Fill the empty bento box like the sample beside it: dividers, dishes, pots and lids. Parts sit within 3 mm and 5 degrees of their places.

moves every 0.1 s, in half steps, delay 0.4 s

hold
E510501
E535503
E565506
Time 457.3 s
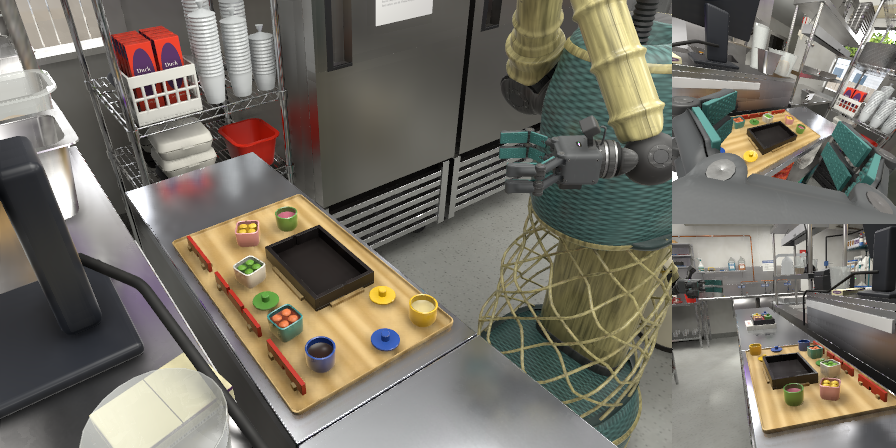C535 R568608454402506517517502599112e593516520

E585509
E585509
E562506
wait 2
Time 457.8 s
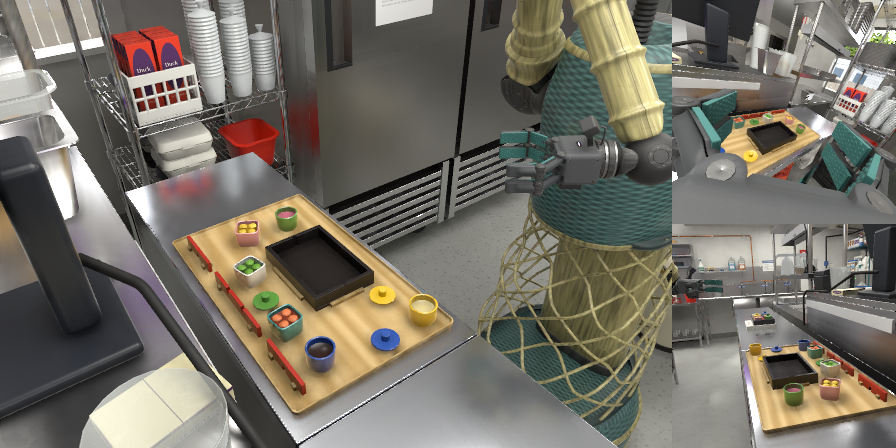C535 R568608454402506517517502599112e593516520

hold
hold
hold
hold
hold
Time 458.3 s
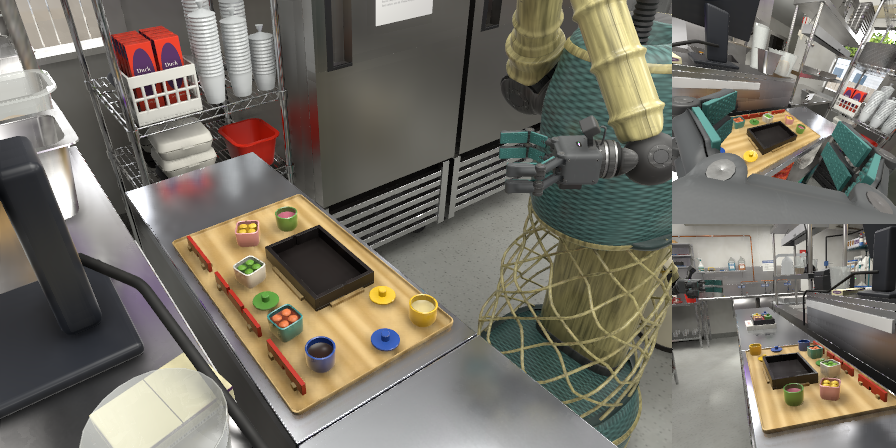C535 R568608454402506517517502599112e593516520

B506500500
B520500500
B535500500
B546500500
B549500501
B545500501
B534500500
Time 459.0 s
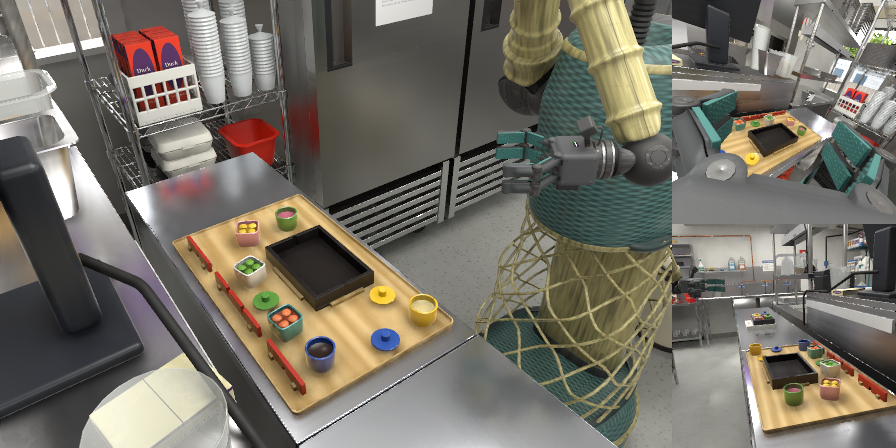C535 R562607450402506516517503599112e587516515

B518500500
hold
hold
hold
hold
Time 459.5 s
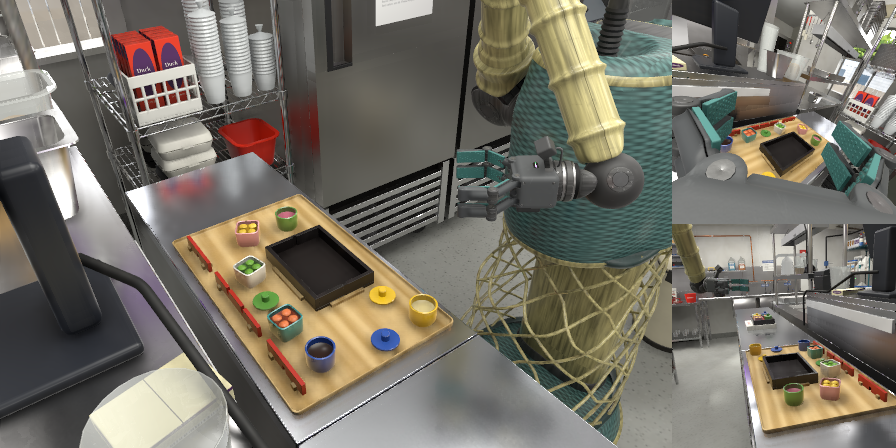C535 R544608438402507517517502599112e570516503

hold
hold
hold
hold
R484504500497504497460
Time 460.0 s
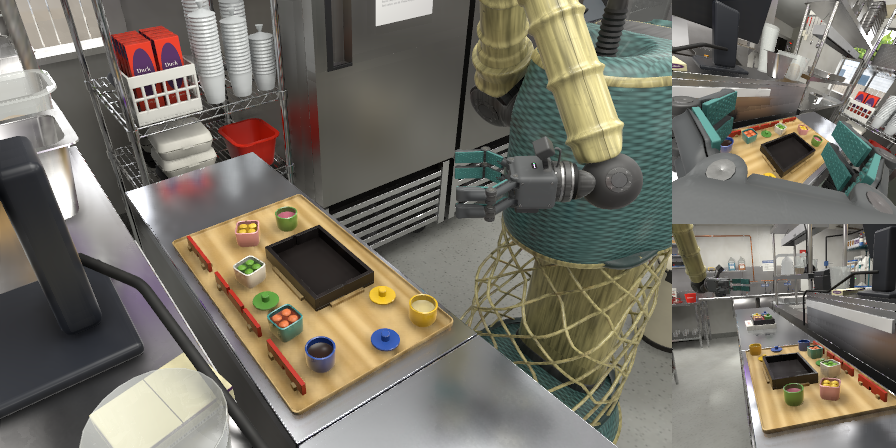C535 R545608438402506516517502599112e570516503

R470510502498506494460
R447518504495510491460
R429524504491516487460
R415528506490518482462e471504512
R405530506489520481500e471504512
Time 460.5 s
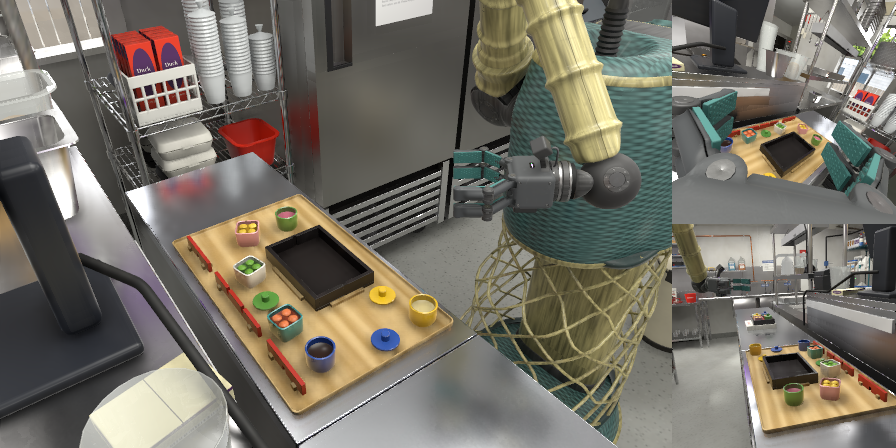C535 R542609438402508519519503598098e568517504

R405526506487520482500
R402532506489520481500
R399534506489520481500
R402532506489520481500
R405530506489520481500
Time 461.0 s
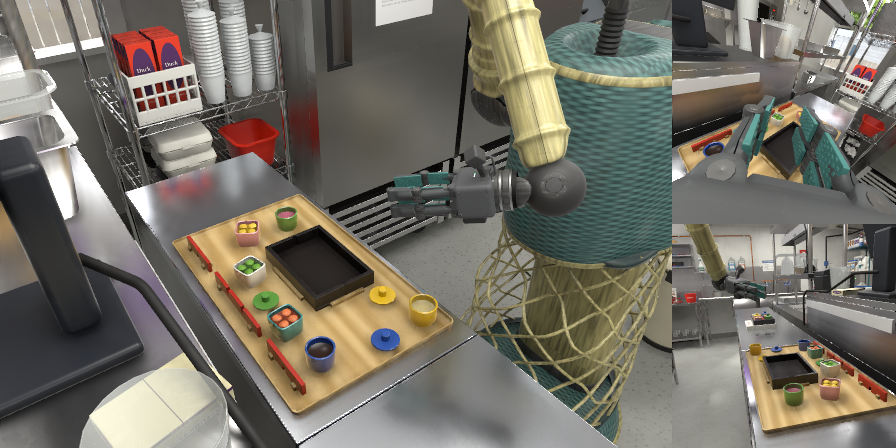C535 R519616440409525534537508593036e555520506

R403530505489520481500
R402532506489520481500
R403530505487520482500
R403530505488520484500
R403532505490520482500
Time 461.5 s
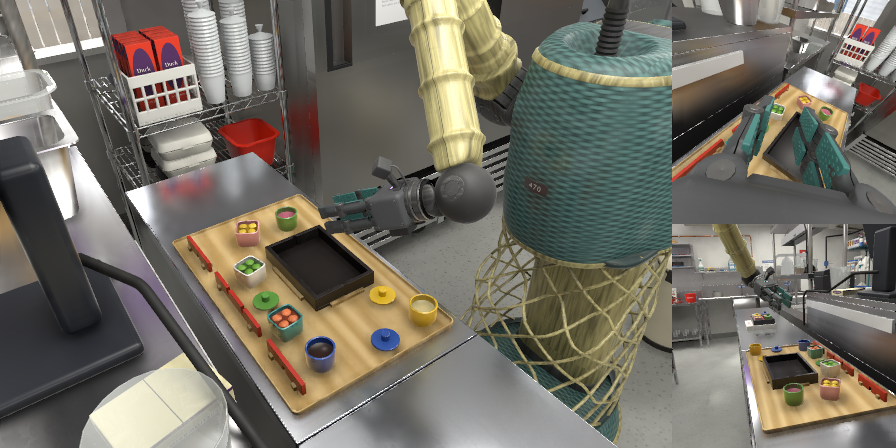C535 R492625442424545547556508582036e534529511

R403536505489520481500
R408540504488518484500
R413546504488518484500
R419554502490516485500
R432564501492512488500
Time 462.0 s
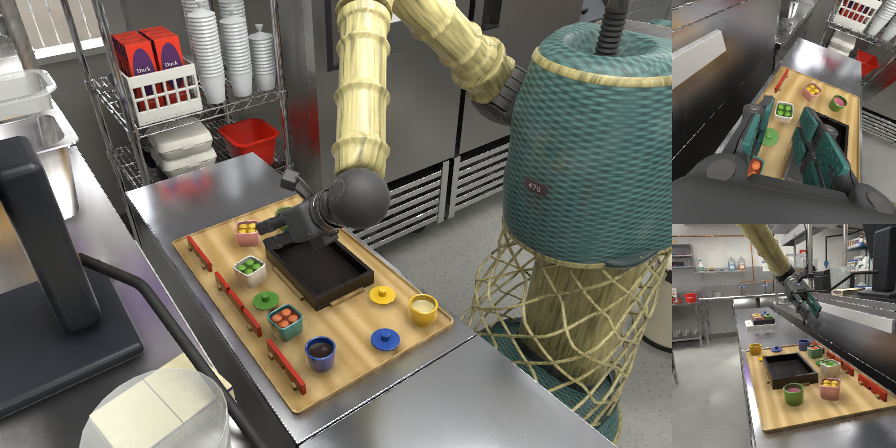C535 R463636444446564555574504567036e516542516

R452568502493508492500
R474556501496506495500
R492540499
R499520498e490514501
R502508499
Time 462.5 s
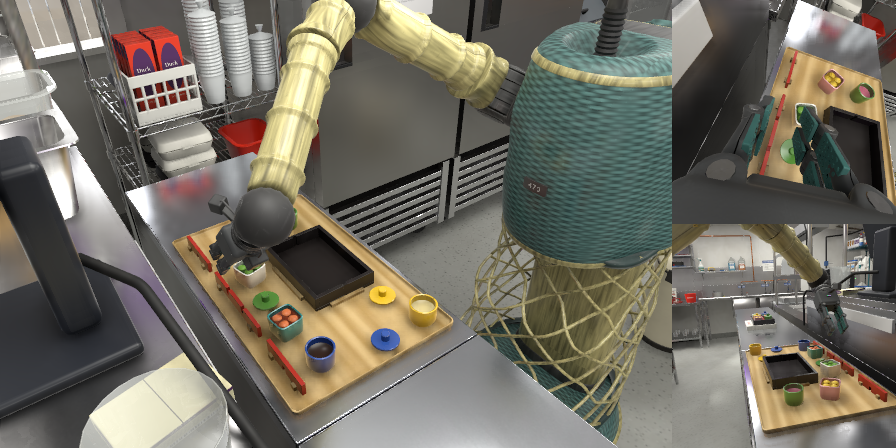C535 R445650445461573556582500557036e503558515

hold
hold
hold
hold
hold
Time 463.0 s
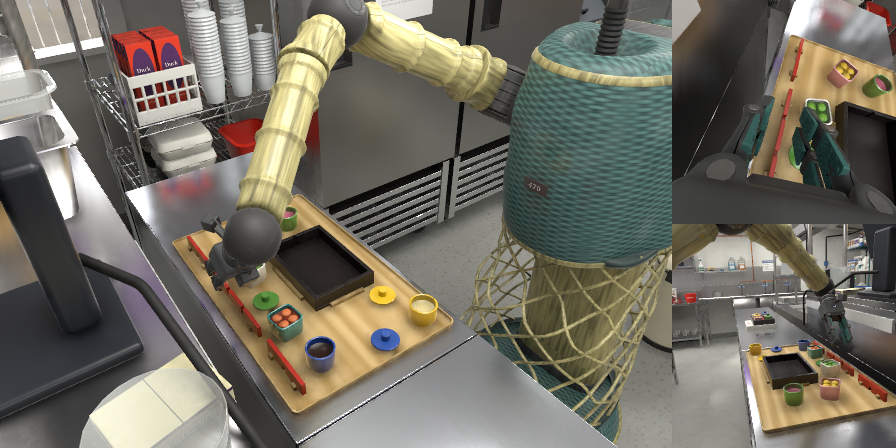C535 R444656445462573556583500556036e500562515

R501516507500500500490
R503536513
R502544517
R502544514
R502540509
R503534503
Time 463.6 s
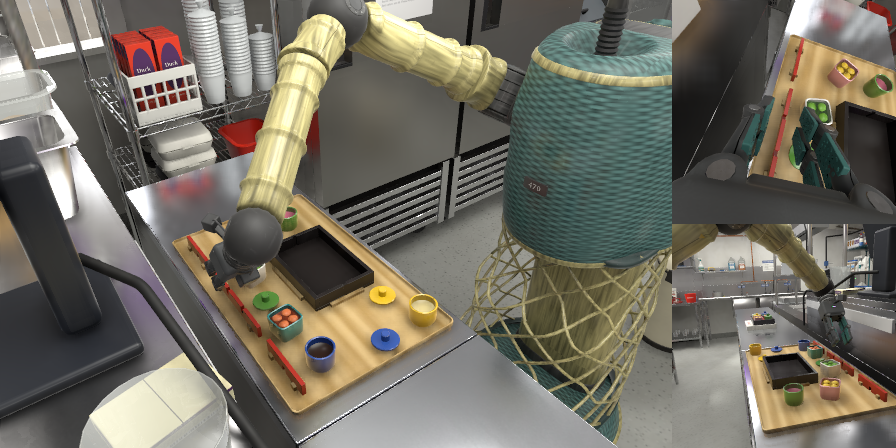C535 R444659446462573556583500556030e499563515

R501528502
R500524500
R500514500
hold
hold
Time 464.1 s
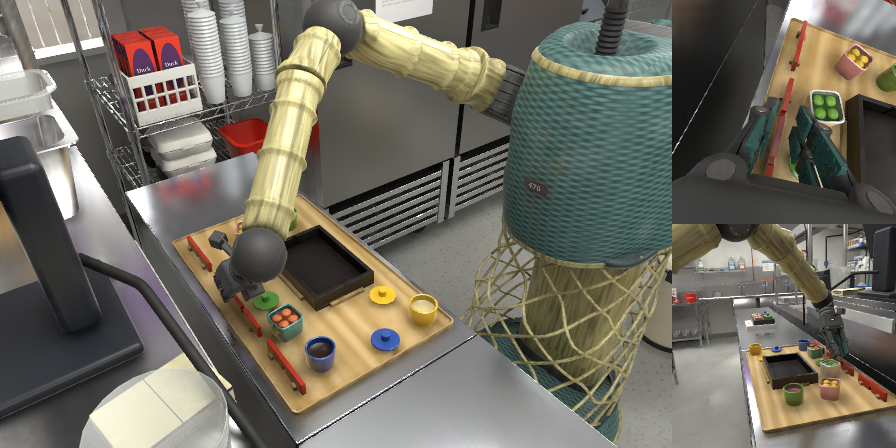C535 R445669448462573556583500556026e497567515

R500498500498500501474
R500500500
hold
hold
hold
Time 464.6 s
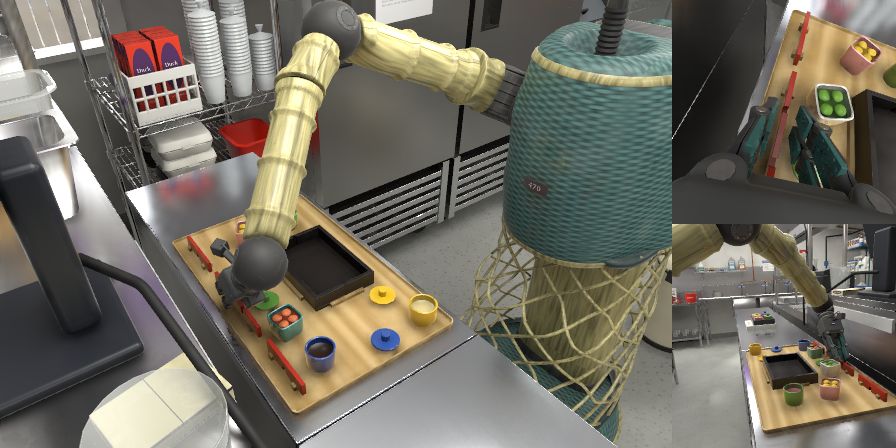C535 R444672448462573556583500556026e497568514

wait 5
R502480499
R504460502
R516438510
R534434524500500503500
R558454539497502505500
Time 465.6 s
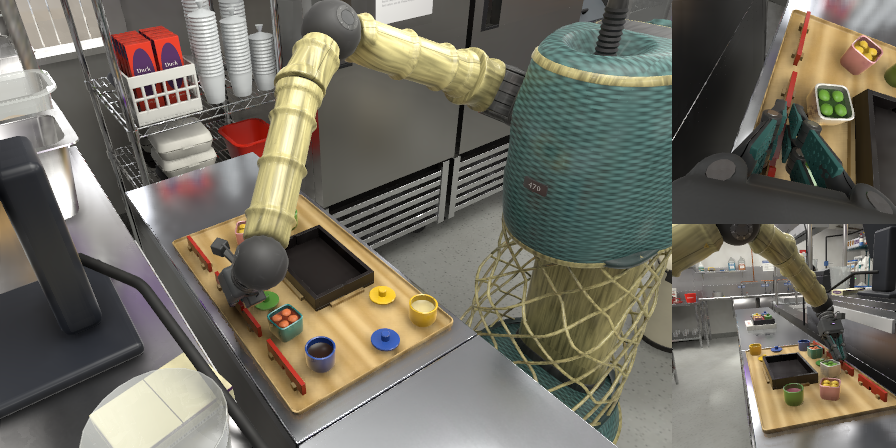C535 R444672448462574556583500556007e497568515

R577484552497502505500
R585498558497502505500
R585502558497502505500
R585500558497502505500e514462543
R583502555497502505500e513466539
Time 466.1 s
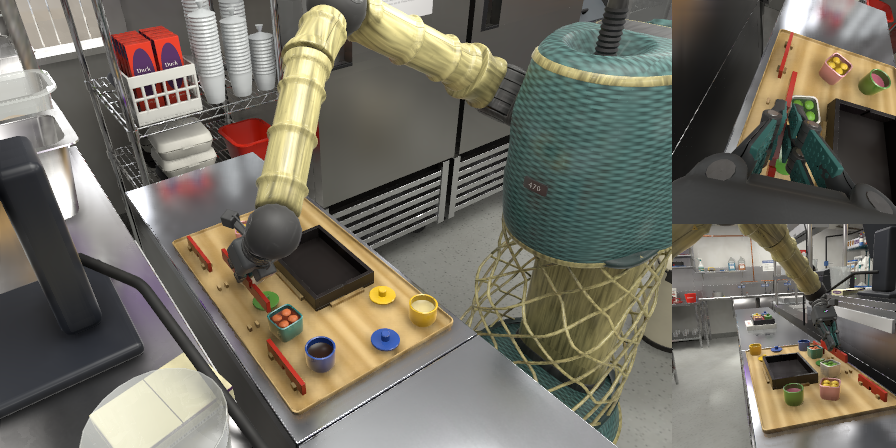C535 R454659455459573554583504556007e501553524

R571504547497502505500e512472529
R557506538497502503500
R541510525498502501500
R529514518
R514510509
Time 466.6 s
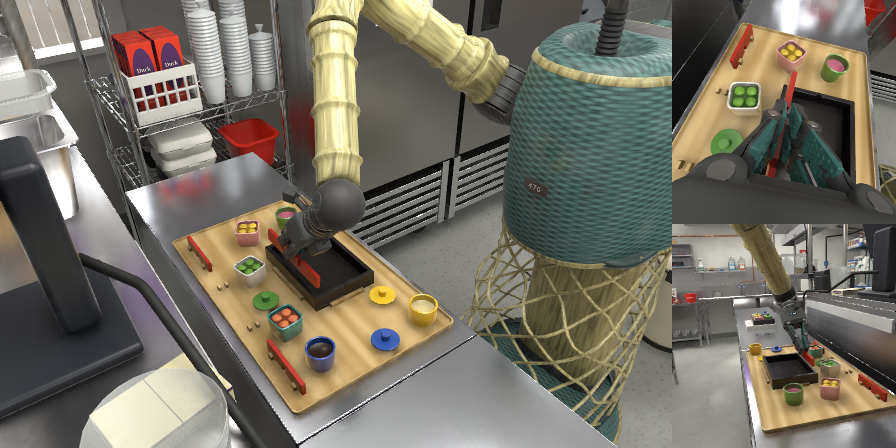C535 R476659470454573551582512556007e505543535

R504504502500500500500
hold
hold
hold
hold
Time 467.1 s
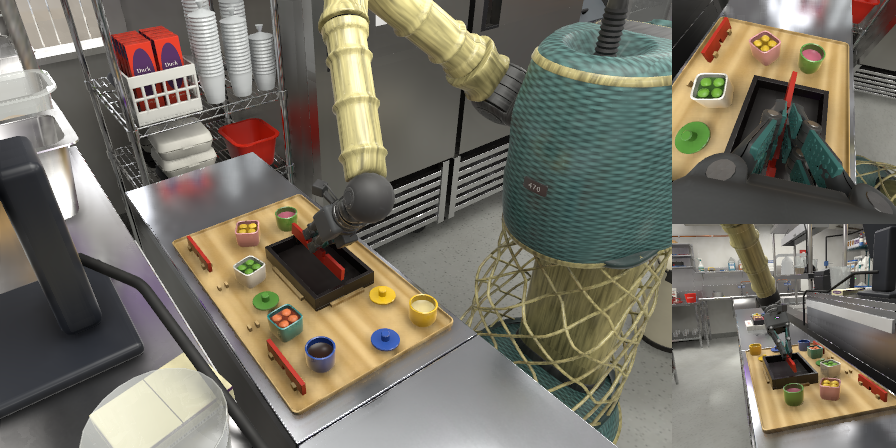C535 R484662475454573551582514555007e506541536

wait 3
R502508499
R502516496498498501500
R502514496
R502508499
R500504503
R498506504
R498506504
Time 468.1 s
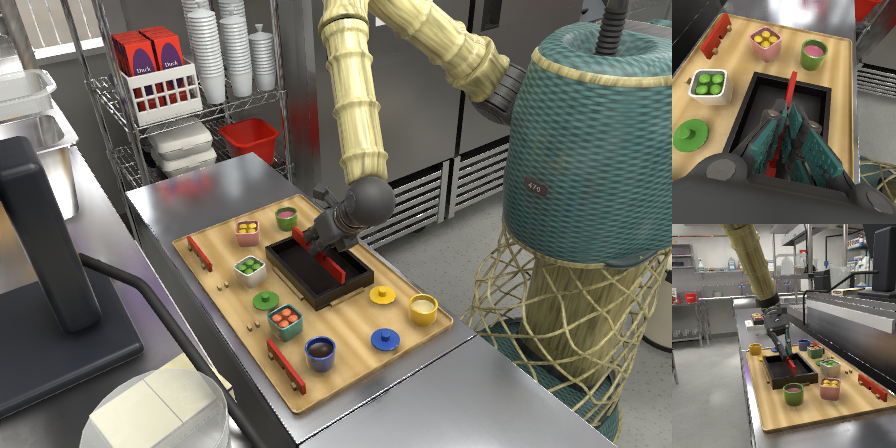C535 R484664474453573550582514556007e506542535

R501506504
R504506505
R504508505502500499500
R501510502506500492500
R496508495509500486500
R496512495510500484500
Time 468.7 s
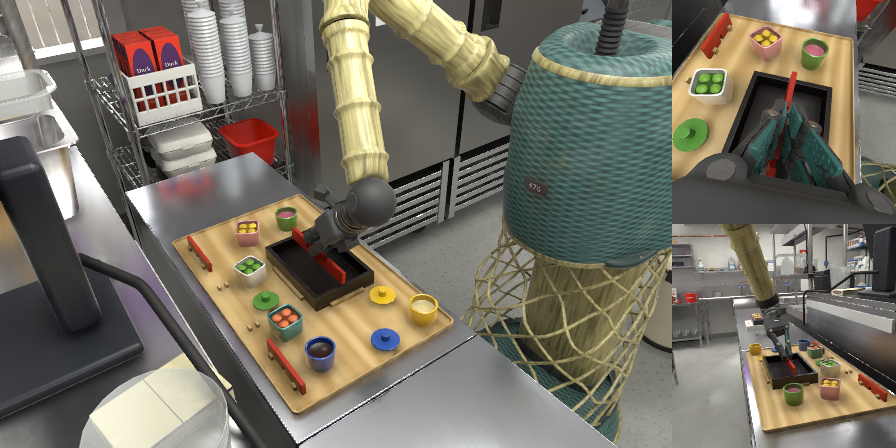C535 R485664475453573550582515556007e506542535

R496514495509500486500
R497510497506500492500
hold
hold
hold
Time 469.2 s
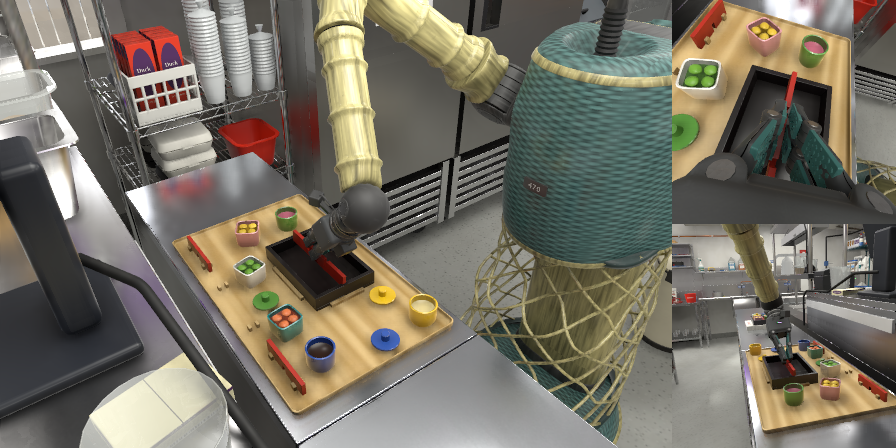C535 R484667475460574555583503556007e503547533

R500506500
R500514500
R500514500
R500512500500500500511
hold
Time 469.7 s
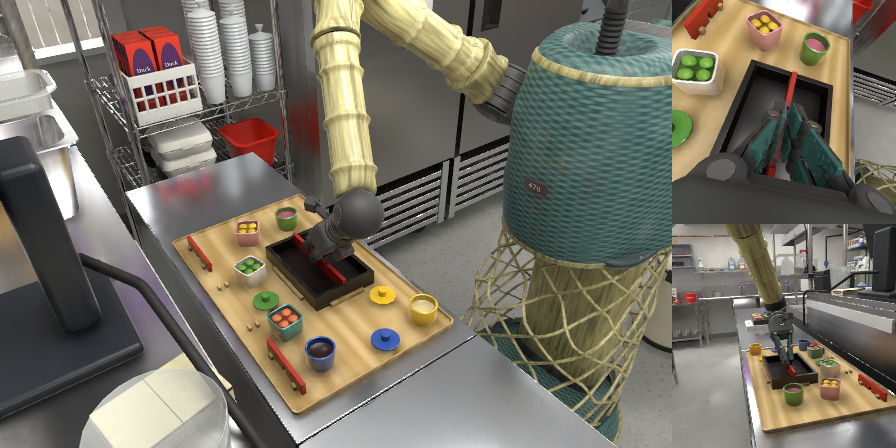C535 R484668474462573556583500556007e502547532

R500504500
hold
hold
hold
R500480500
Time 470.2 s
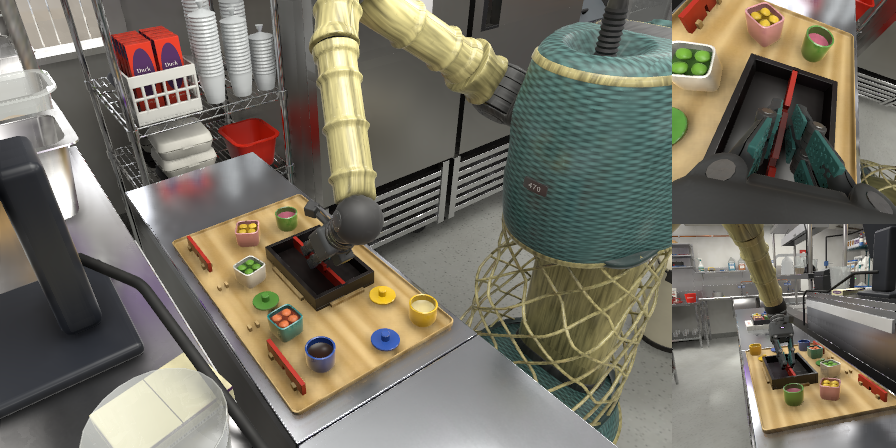C535 R484671474462573556583500556018e502549531

R497462500
R474450504
R447450506500500500518
R420468509e486504536
R406488514
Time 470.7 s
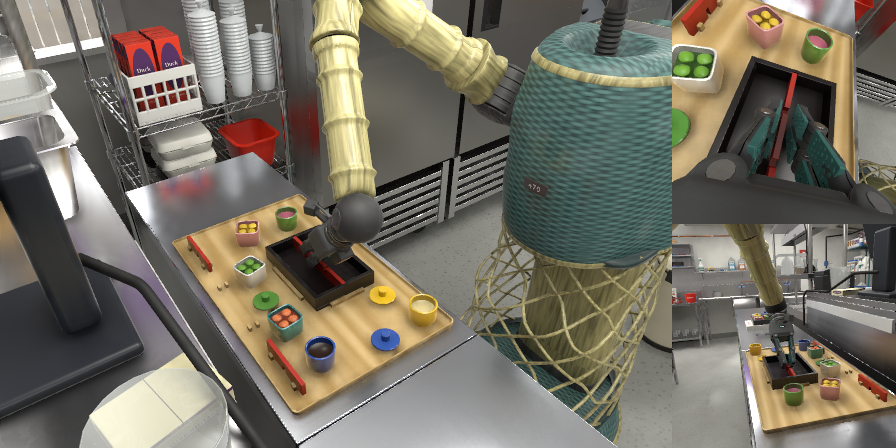C535 R483667474462573556583500556018e503547533

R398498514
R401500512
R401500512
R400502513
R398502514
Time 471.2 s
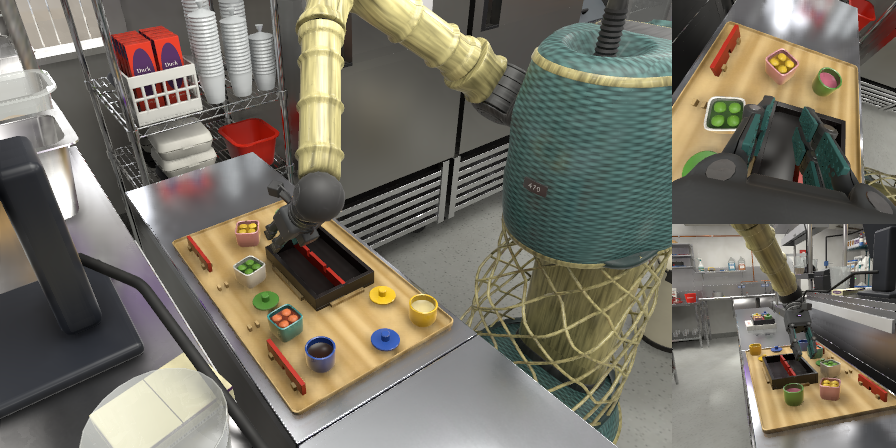C535 R462660477462574556583500556036e499548541

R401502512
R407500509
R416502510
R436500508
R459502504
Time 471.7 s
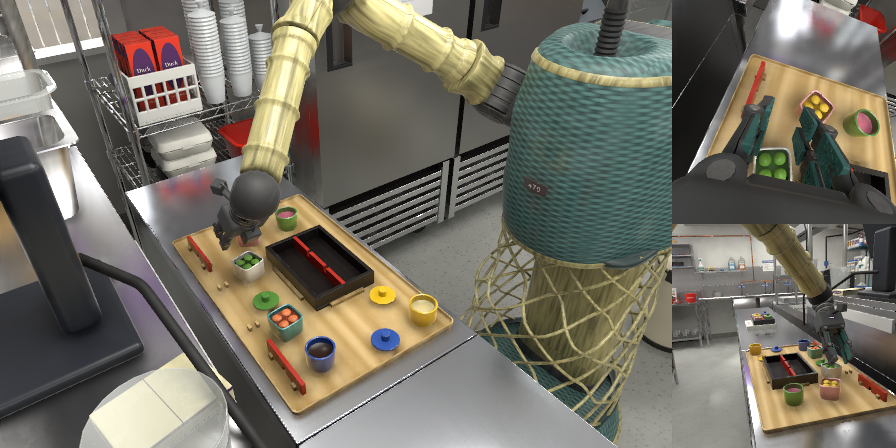C535 R435660481463573557583499556036e494555543

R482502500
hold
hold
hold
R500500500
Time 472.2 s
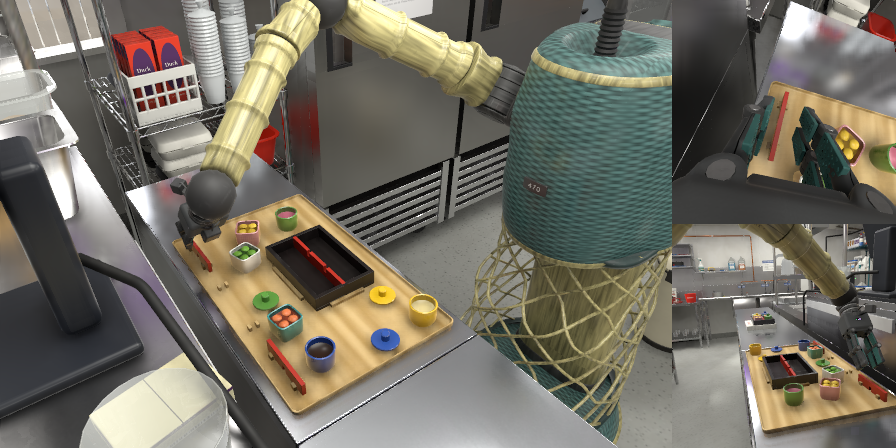C535 R420661483462573557583499556036e491560543

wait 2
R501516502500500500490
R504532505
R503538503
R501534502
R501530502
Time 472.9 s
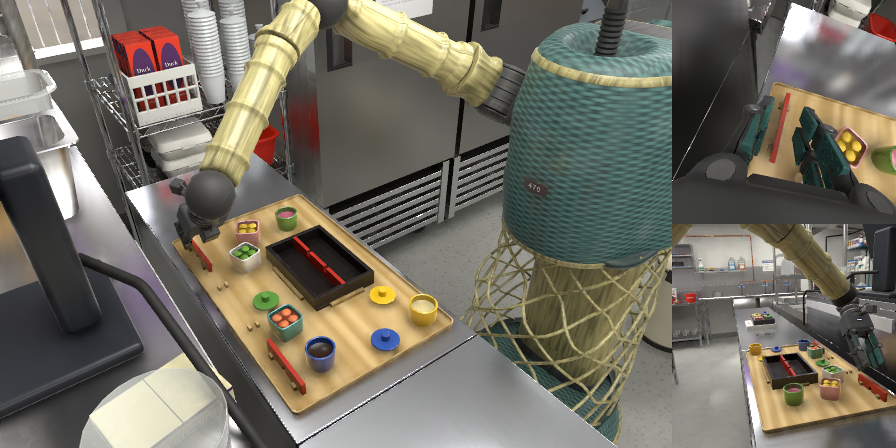C535 R420661483462573556583500556036e491561543

R503524500498500501500
R502514499
R500506500
hold
R501498502500500500474
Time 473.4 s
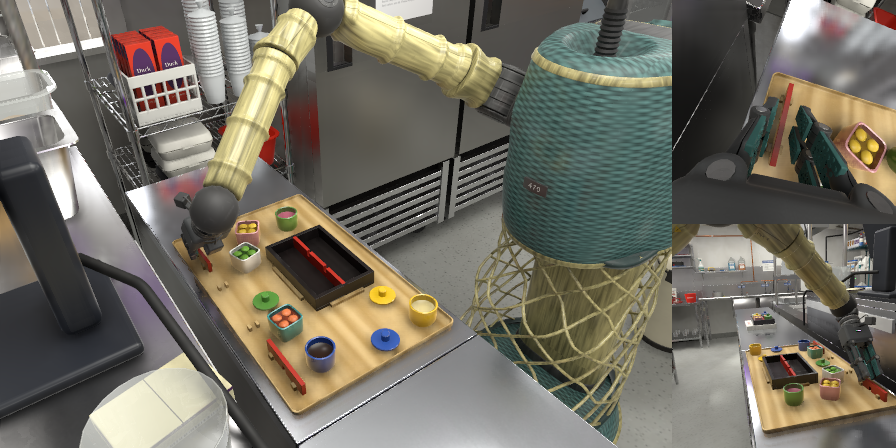C535 R421671484462573556583500556026e489565542

hold
R502500499
hold
hold
hold
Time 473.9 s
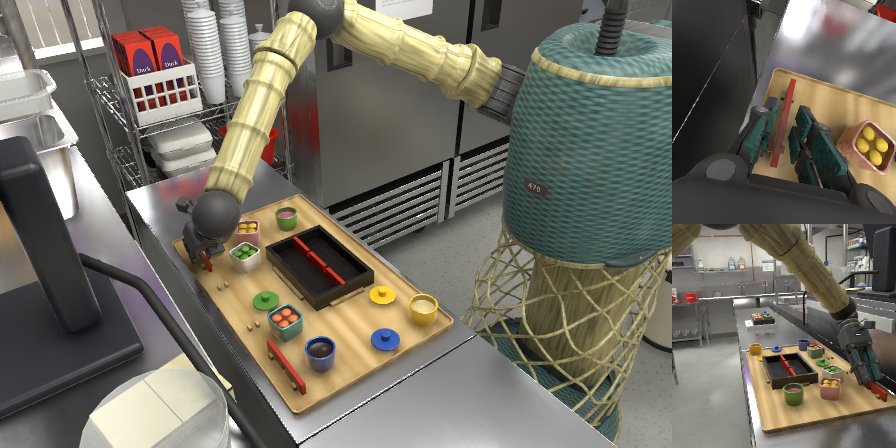C535 R421672484462573556583500556010e489565542

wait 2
R500480500
R503456500500498500500
R514434501500490500500
R527430500502482499500
R541450499500472497500
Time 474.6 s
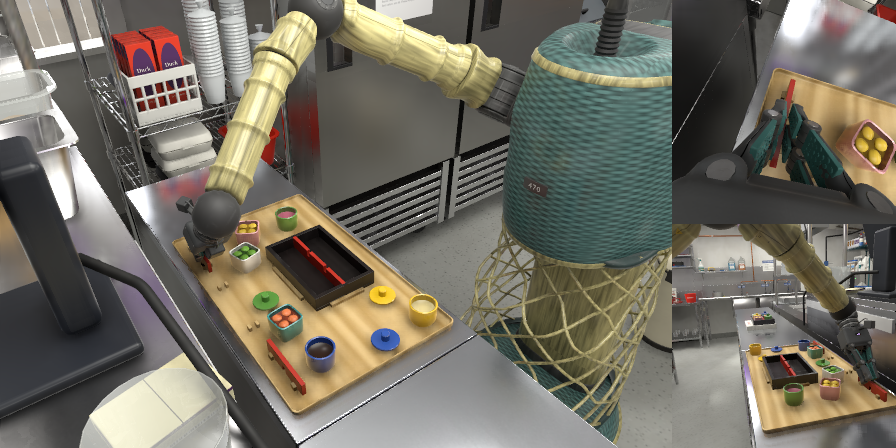C535 R421672484462573556583500556007e489564542

R550480499500466497500
R552496502500462497500e511470552
R554498501500462497500e508476552
R554498501500462497500
R554500501500462497500
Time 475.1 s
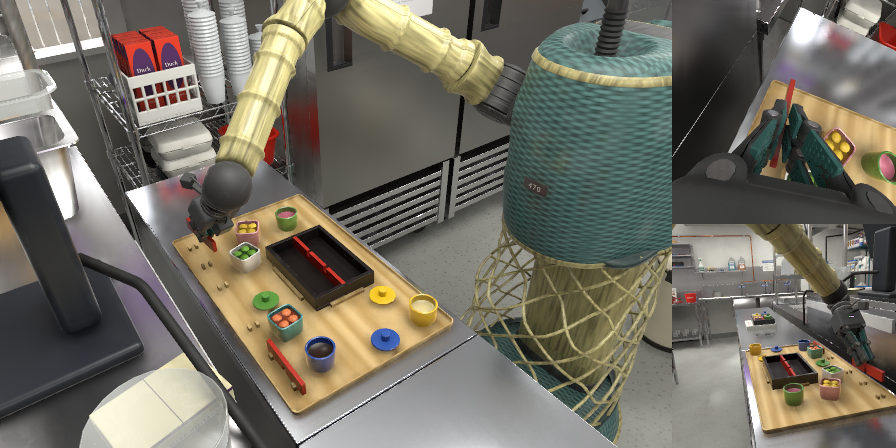C535 R427658484454574549572499569007e494552551

R552500499499462496500
R552500499499462496500
R554500501500462497500
R554500501500462497500
R555500499500462497500
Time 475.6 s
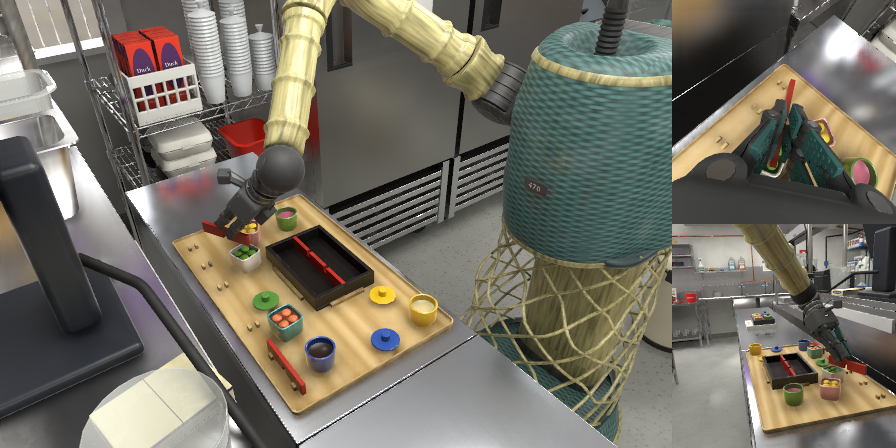C535 R443657483440575527539498592007e497546565

R555500499500462497500
R554500501499462496500
R552500499499462496500
R554500501500462497500
R555500499500462497500
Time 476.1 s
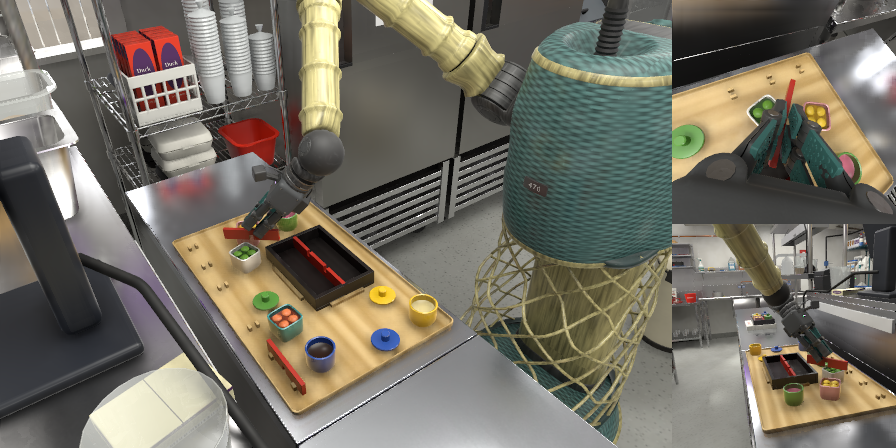C535 R457658483436576507507498600007e500543578

R555500499499462496500
R555502499499462496500
R551502501499464498500
R547506499499466498500
R534508499500474497500
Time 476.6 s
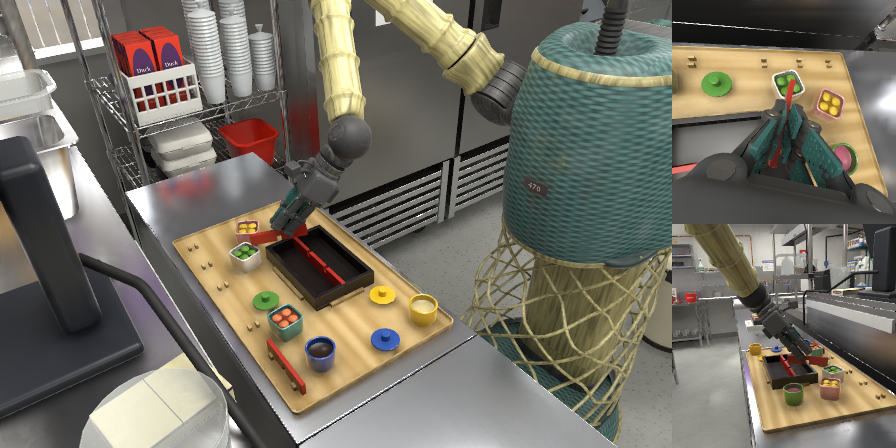C535 R472658483440578484472498596007e501544592

R521510500500484497500
hold
hold
hold
hold
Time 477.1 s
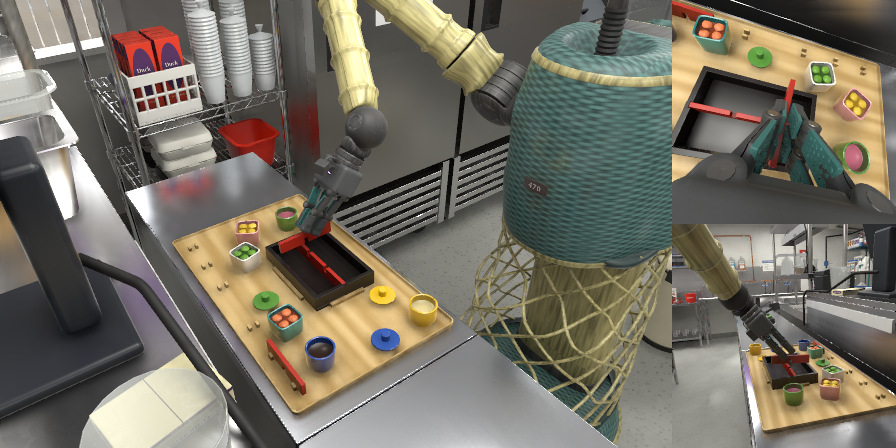C535 R483659483448579467445499584007e501547601

R502500499
hold
hold
hold
hold
R500506494501498502500
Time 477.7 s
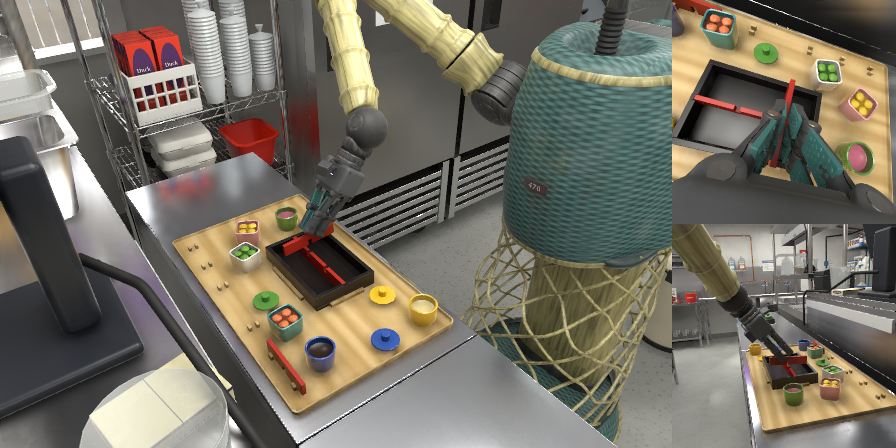C535 R484660483449579466444500583007e501547601

R501514489
R502514490
R502512496
R500508500498500501500
R497506500
R497508497497500503500
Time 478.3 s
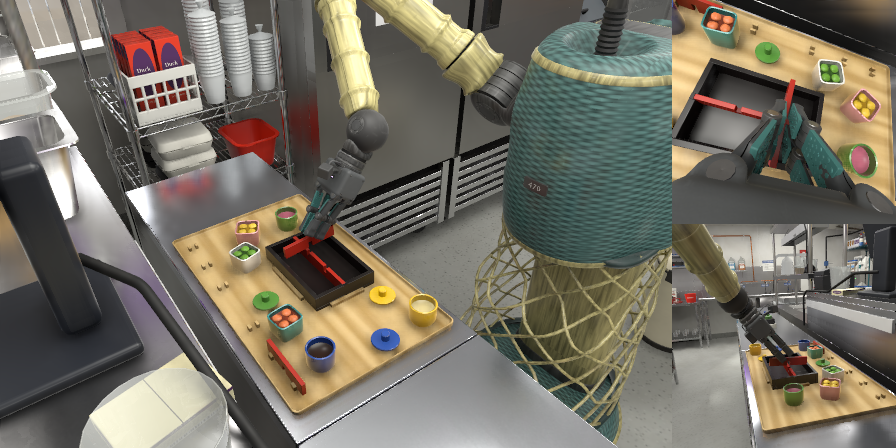C535 R484662481449579466443499582007e500548598

R502512499497500503500
R503514503495500507500
R503514503494500511500
R504514502
R503516500498498504500
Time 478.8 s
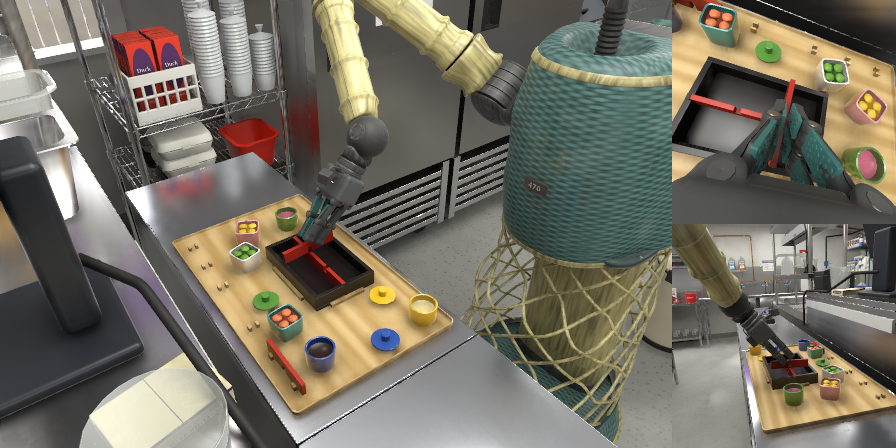C535 R484664481448578465443499582007e498550598

hold
hold
R499508498500500497500
hold
hold
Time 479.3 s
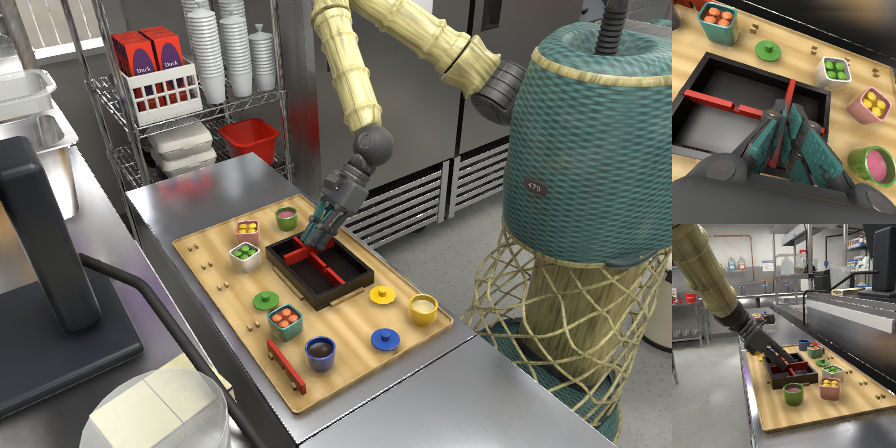C535 R485667482443573462443499582007e495555598

R502506496
R502504496
R502504499
R501498504
R498498504
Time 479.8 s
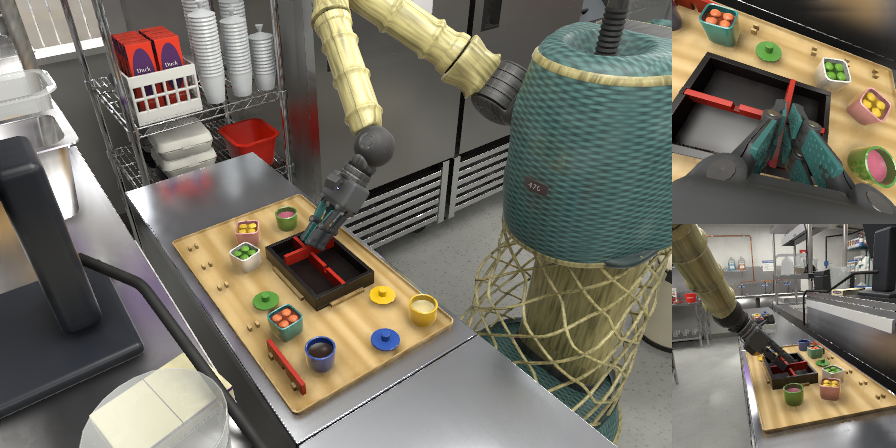C535 R485667482443573461443499582007e495555598

R496500501
R496500498
R498500494
R503500495
R506502495
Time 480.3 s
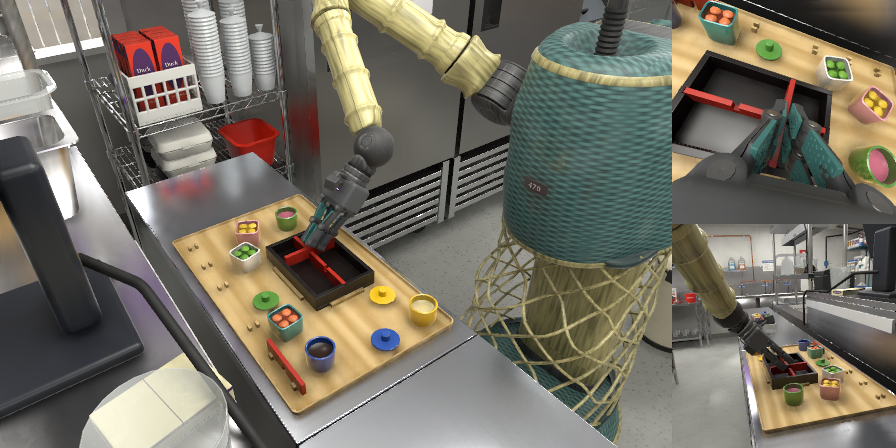C535 R484668482444573461443499582007e495555599

R503502500
R500502503
R500502503
hold
hold
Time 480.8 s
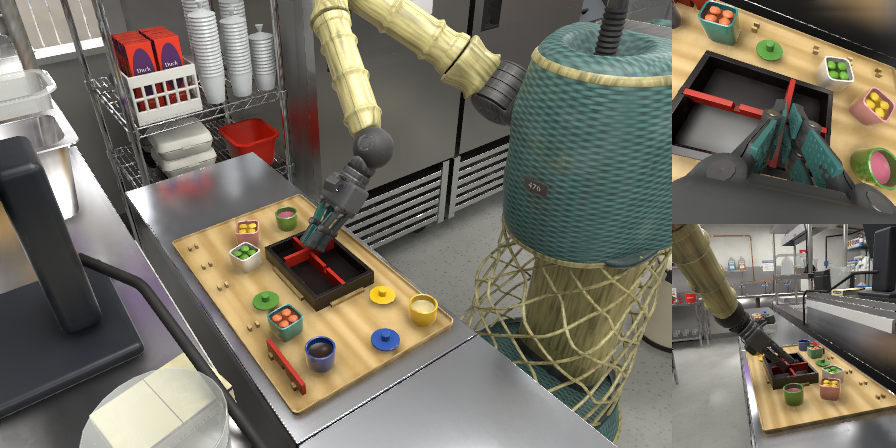C535 R484668481444573462443499582007e495555597

hold
R500508500
R500516500500500500511
hold
hold
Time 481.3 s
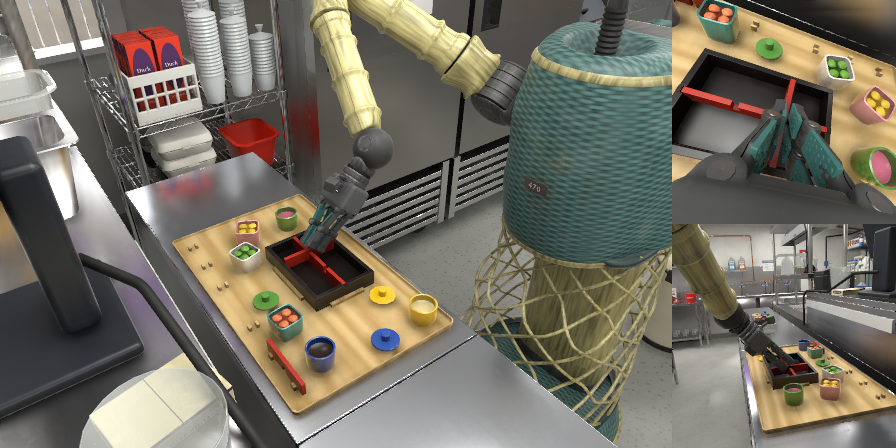C535 R484668482444573462443499582007e494555598

hold
R502500499
hold
hold
hold
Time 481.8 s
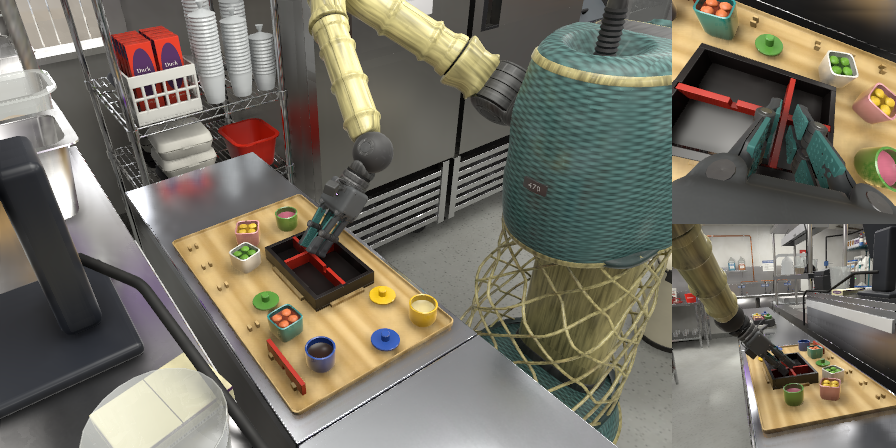C535 R484670482444573462443499582018e493557597

R502478499
R502456496500502500500
R500448479500514500500
R496456456500524500518
R494474436501532502500
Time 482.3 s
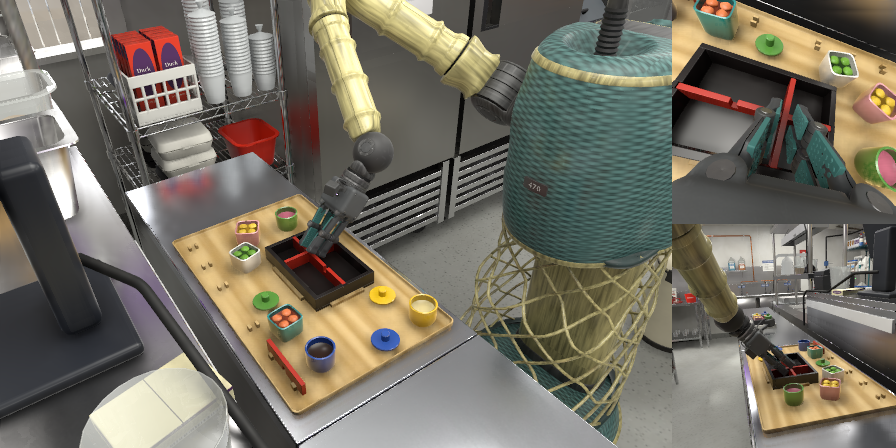C535 R484668481444573462443499582018e494556598

R493488432501538502500
R496494432500538500500
R496498432500538500500
R495502433500538500500
R493502432498538501500
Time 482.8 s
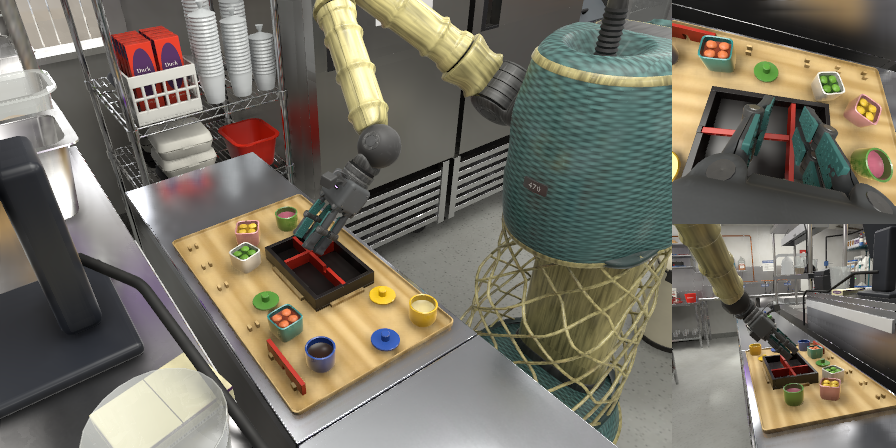C535 R483660470436573476463499593036e497546577

R495500433498538501500
R496500435500538500500
R496500432501538502500
R495502430500538503500
R495500430498536501500
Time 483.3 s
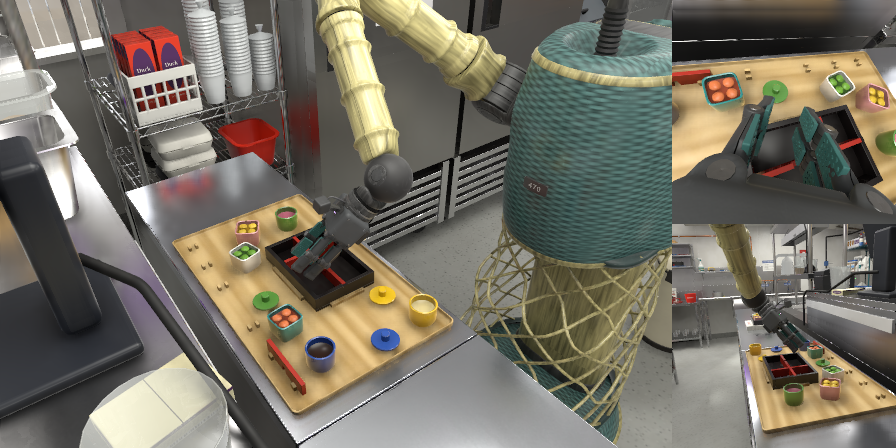C535 R481660452432573500499499600036e500545545

R495500433500536500500
R496502435500538500500
R496502432498538501500
R496500432498536501500
R496500435500536500500
